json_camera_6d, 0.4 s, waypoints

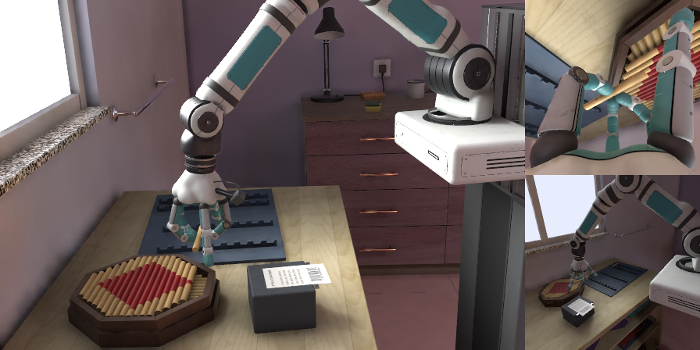R -130 131 1216, -6 95 31, -100 -7 0, 10, tips 0 -13 132, 102 -33 138, 7 11 133, -7 11 132, -101 -33 139. Base. Camera 588, -4 -95 -31
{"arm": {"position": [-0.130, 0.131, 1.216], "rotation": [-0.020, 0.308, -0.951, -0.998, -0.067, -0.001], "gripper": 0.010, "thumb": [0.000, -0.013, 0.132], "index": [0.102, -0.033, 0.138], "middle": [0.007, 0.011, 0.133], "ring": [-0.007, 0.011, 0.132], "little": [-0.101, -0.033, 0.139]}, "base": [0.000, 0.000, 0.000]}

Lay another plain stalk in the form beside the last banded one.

{"arm": {"position": [-0.127, 0.176, 1.140], "rotation": [-0.029, 0.304, -0.952, -0.998, -0.059, 0.011], "gripper": 0.000, "thumb": [0.000, -0.012, 0.132], "index": [0.104, -0.033, 0.138], "middle": [0.006, 0.009, 0.131], "ring": [-0.006, 0.007, 0.130], "little": [-0.103, -0.034, 0.137]}, "base": [0.000, 0.000, 0.000]}
